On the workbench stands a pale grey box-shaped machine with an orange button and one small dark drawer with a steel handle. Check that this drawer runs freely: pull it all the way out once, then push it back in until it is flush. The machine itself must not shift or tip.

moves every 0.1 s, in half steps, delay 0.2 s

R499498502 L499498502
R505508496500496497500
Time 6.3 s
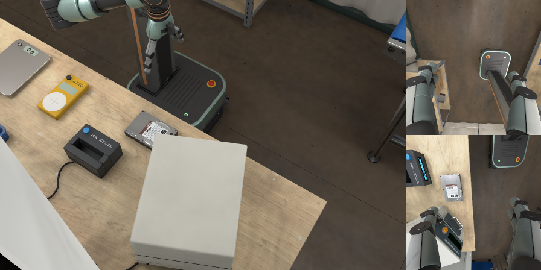C558 R470748474500600500555500583126t500425646i512574647m488574647e401724493 L574776642500600500445500417126t500575645i512426647m488426647e551704716

R518522486498492493500
R536542475497486490500
R552560464495482486500e528556476
R560568460495480484500e524554481
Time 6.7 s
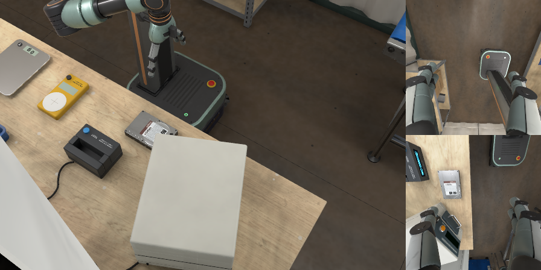C558 R474752472503600499551499586126t500425646i512574647m488574647e403728491 L574776642500600500445500417126t500575645i512426647m488426647e551704716

R564570458494478481500e506504495
R562572456493478482500e493436512
R562570459491478481500 L496500505
R565568459491480481500
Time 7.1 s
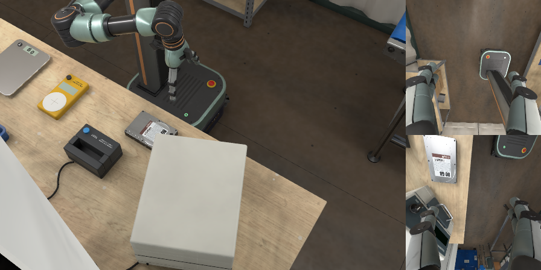C558 R487767462515599498538497593126t500425646i512574647m488574647e406735488 L574776641500600500445500417126t500575645i512426647m488426647e551703716

R568568458491480481500 L500500503
R560562462492482484500
R549552467493484485500
R533536475494490488500
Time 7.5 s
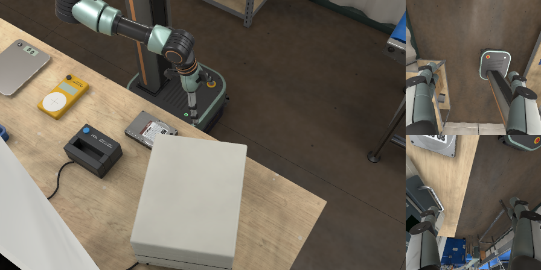C558 R502784453528596496521498598126t500425646i512574647m488574647e415711489 L574776642500600500445500417126t500575645i512426647m488426647e551704716

R521520485496494492500
R509508494496496495500
R503502500
hold
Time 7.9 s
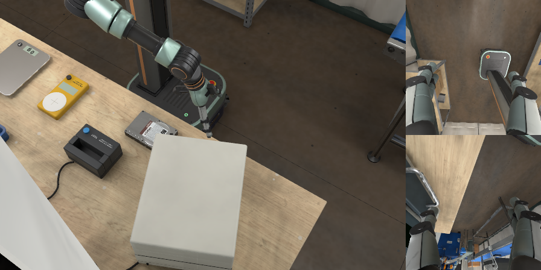C558 R507790448533594495515500599126t500425646i512574647m488574647e422708488 L574776642500600500445500417126t500575645i512426647m488426647e551704716

hold
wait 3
R495496504
hold
R498496503
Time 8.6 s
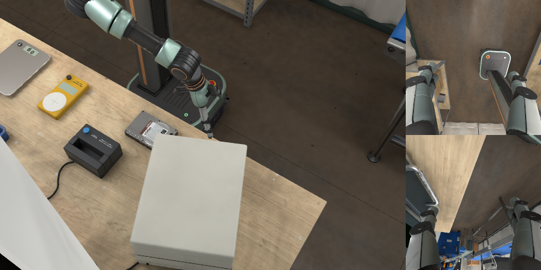C558 R507790448534594494515500599126t500425646i512574647m488574647e421708488 L574776642500600500445500417126t500575645i512426647m488426647e551704716

hold
hold
R497502488
R493508472
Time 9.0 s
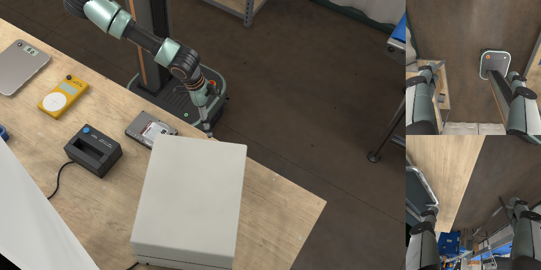C558 R507790449534594494515500599126t500425646i512574647m488574647e421708488 L574776642500600500445500417126t500575645i512426647m488426647e551704716

R491520461
R493530460
R494540468500500500500
R494546481
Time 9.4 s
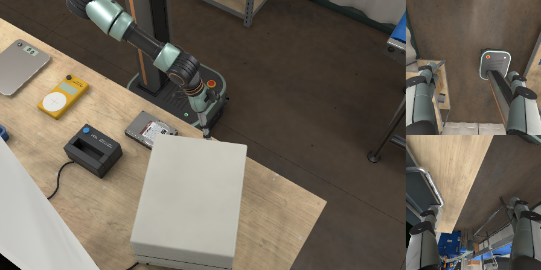C558 R506793443534594495515500599126t500425646i512574647m488574647e426708487 L574776642500600500445500417126t500575645i512426647m488426647e551704716

R496542492
R498534496
R500522500
R499514504
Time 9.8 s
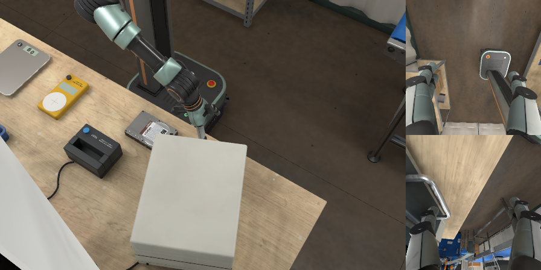C558 R505802438534594495515500599126t500425646i512574647m488574647e430710485 L574776641500600500445500417126t500575645i512426647m488426647e551704717

R499506512
R501500523
R503496537
R505498551
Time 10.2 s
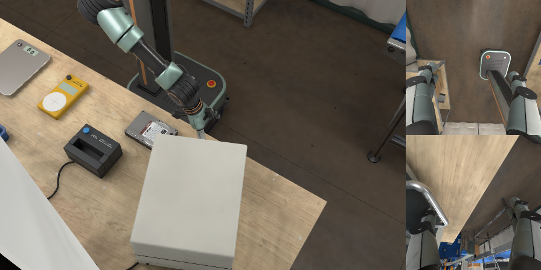C558 R506806440534594495515500599126t500425645i512574647m488574647e430711485 L574776642500600500445500417126t500575645i512426647m488426647e551704717

R507498568t500504502
R509496582t500504502
R510498587t500505502
R511498590t500505502
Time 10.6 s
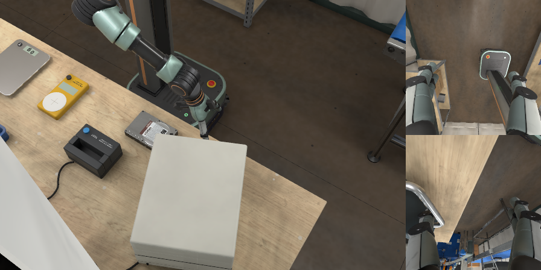C558 R507805448534594494515500599126t500422644i512574647m488574647e426711485 L574776641500600500445500417126t500575645i512426647m488426647e551704717

R511498590t500505502
R511498590
R511498580
R508498570
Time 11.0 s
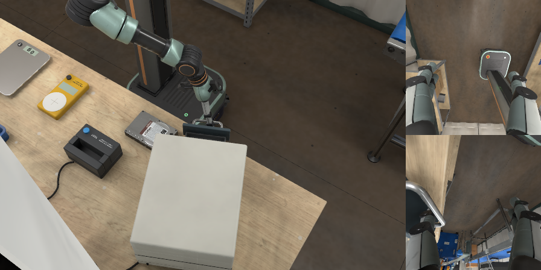C558 R510805469534594494515501599126t500424645i512574647m488574647e422711487 L574776641500600500445500417126t500575645i512426647m488426647e551704716

R506498556
R504500545
R503500530
R501498518
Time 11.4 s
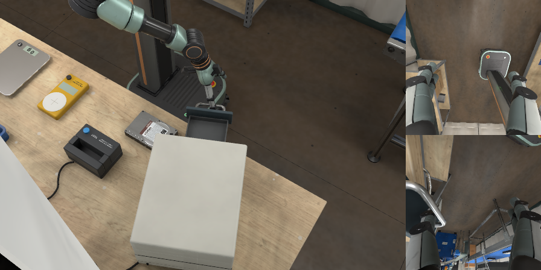C558 R512805481534594494515501599126t500425646i512574647m488574647e426706488 L574776642500600500445500417126t500575645i512426647m488426647e551704716

hold
Rt500506503
R498498506
Rt500507503
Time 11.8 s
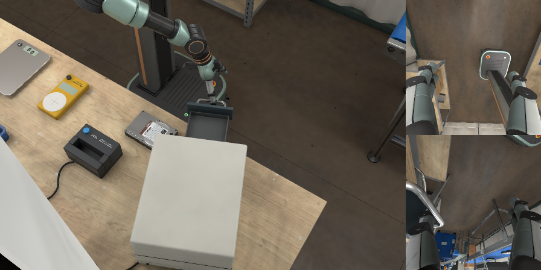C558 R512805485534594494515500599126t500422644i512574647m488574647e428703489 L574776641500600500445500417126t500575645i512426647m488426647e551704716

R499498502t500508504
R495498484t500509504
R493498462t500509504
R490500446t500507502
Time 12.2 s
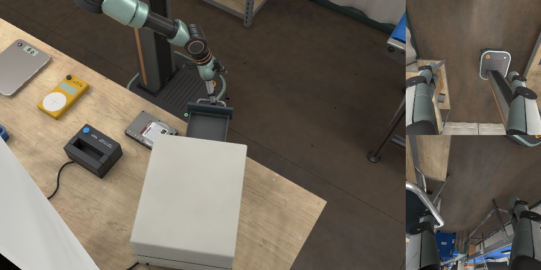C558 R512805484534594494515500599126t500423645i512574647m488574647e427705488 L574776641500600500445500417126t500575645i512426647m488426647e551704717

R488500436t500499499
R487498423t500493497
R486498415t500490496
R485498409t500490496
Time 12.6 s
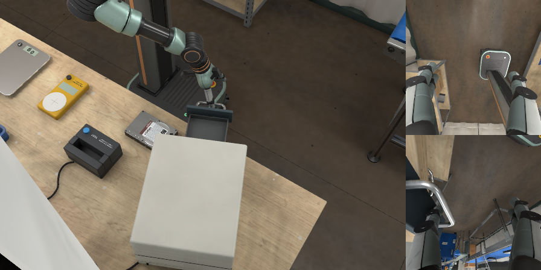C558 R511805473534594495515500599123t500433649i512574647m488574647e422712487 L574776642500600500445500417126t500575645i512426647m488426647e551704716

R485498412t500490496
R487496413
R488496422t500492497
R488496429t500493497
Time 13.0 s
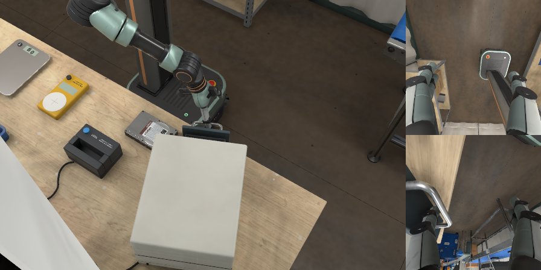C558 R508806456534594495515499599126t500427646i512574647m488574647e423713486 L574776642500600500445500417126t500575645i512426647m488426647e551704716

R490498440
R492498454
R493498465t500496498
R495498476t500497499
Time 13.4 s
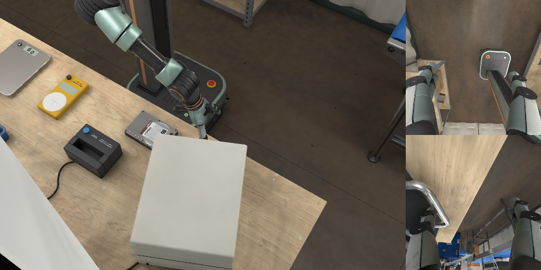C558 R506805440534594495515500599126t500423645i512574647m488574647e431711485 L574776642500600500445500417126t500575645i512426647m488426647e551704717

R496498482t500496498
Rt500492496
hold
Rt500488495
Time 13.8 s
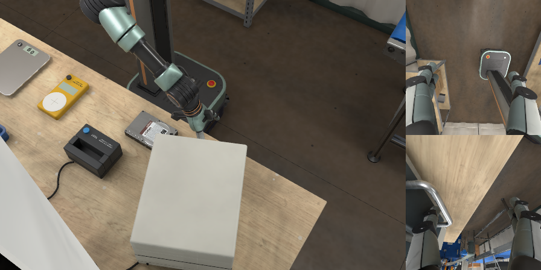C558 R505805437534594495515500599126t500429647i512574647m488574647e433710484 L574776642500600500445500417126t500575645i512426647m488426647e551704717

Rt500486494
R498500496t500485494
R499496502t500485493
R500490507t500484493
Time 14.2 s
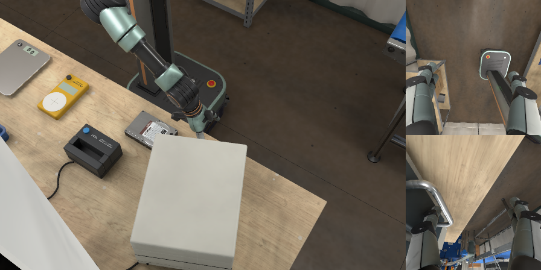C558 R505805436533594495515500599126t500430647i512574647m488574647e433710484 L574776642500600500445500417126t500575645i512426647m488426647e551704716

R498476506t500485493
R498462506t500487493
R499444514
R502434531
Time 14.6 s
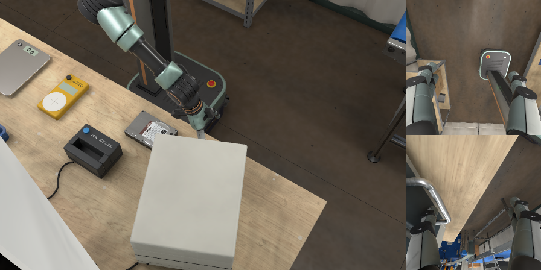C558 R505803438534594495515499599126t500424645i512574647m488574647e431710485 L574776642500600500445500417126t500575645i512426647m488426647e551704716

R505442554t500493497
R508456573t500504503
R510468584t500510505
R509476582t500510505
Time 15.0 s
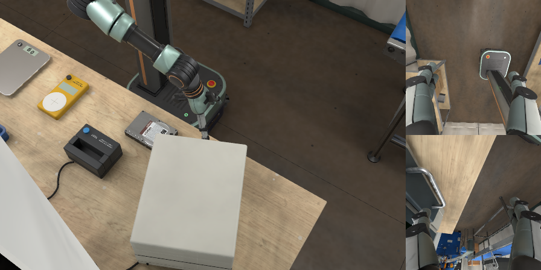C558 R506791446534594494515500599126t500414640i512574647m488574647e424708487 L574776641500600500445500417126t500575645i512426647m488426647e551704717

R506486562
R503492540
R501496518
R500498507
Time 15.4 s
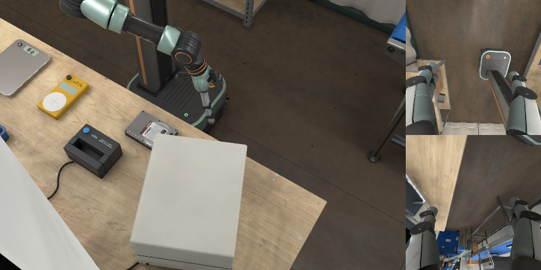C558 R509787460534594494515501599126t500424645i512574647m488574647e417709489 L574776642500600500445500417126t500575645i512426647m488426647e551705717

hold
hold
hold
hold
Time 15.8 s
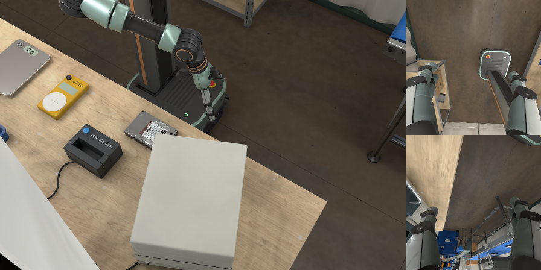C558 R509787462534594495515500599126t500425646i512574647m488574647e417709490 L574776642500600500445500417126t500575645i512426647m488426647e551704716

hold
hold
hold
hold
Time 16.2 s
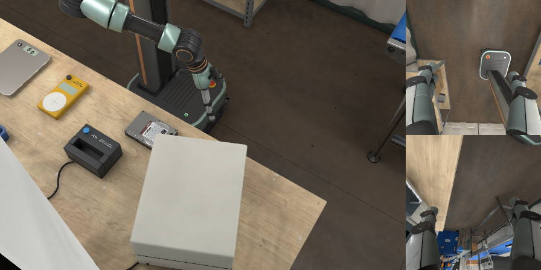C558 R509787462534594495515500599126t500425646i512574647m488574647e417709490 L574776642500600500445500417126t500575645i512426647m488426647e551704716

hold
hold
hold
hold
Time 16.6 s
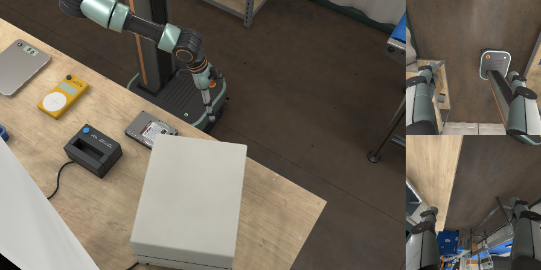C558 R509787462534594495515500599126t500425646i512574647m488574647e417709490 L574776642500600500445500417126t500575645i512426647m488426647e551704716

done
